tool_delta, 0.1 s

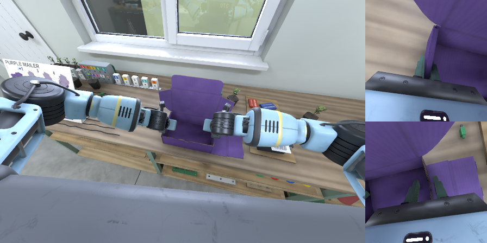R 155 492 342, 12 85 50, 97 0 -24, 35. L -74 538 400, 11 85 52, 97 1 -23, 9. Base. Head 5 52. Camera 565, 0 78 62, 100 0 0

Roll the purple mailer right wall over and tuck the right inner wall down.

R506507465503501502465 L493500506500500500491 B500500500
